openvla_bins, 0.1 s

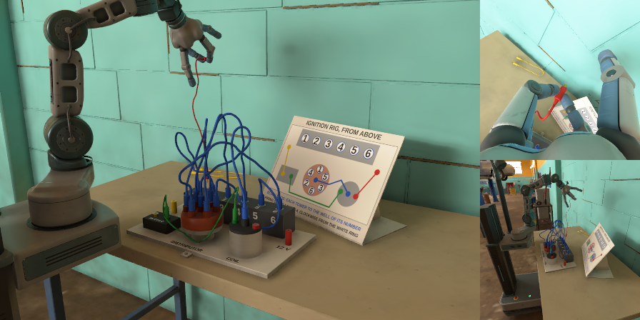R -111 -324 1486, 43 50 75, 81 14 -57, 7, tips 0 -13 157, 97 0 156, 0 13 157, -97 0 156. Base. Camera 529, -2 -96 -27

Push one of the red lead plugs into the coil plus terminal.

128 128 128 128 128 128 0 128 128 128 128 128 128 128 128 128 128 128 128 128 128 128
